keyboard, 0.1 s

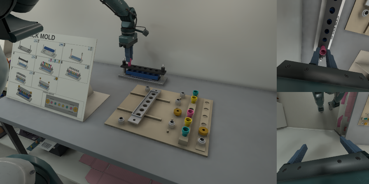R 61 -68 -117, 0 100 0, 8 0 100, 110. L -49 323 827, 0 100 0, -40 0 -92, 21. Base. Camera 425, 0 54 84, 100 0 0

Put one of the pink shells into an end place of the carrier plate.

L> f7 x6
